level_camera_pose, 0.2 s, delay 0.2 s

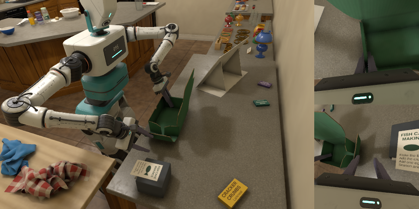R -89 701 665, 52 78 34, -28 53 -80, 56. L 39 755 1029, 41 90 -15, -33 0 -94, 9. Base. Camera 781, -4 59 81, 100 7 0
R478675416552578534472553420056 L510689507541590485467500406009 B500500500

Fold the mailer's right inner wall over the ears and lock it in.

R484676432553570548475566429056 L510689507541590485467500406006
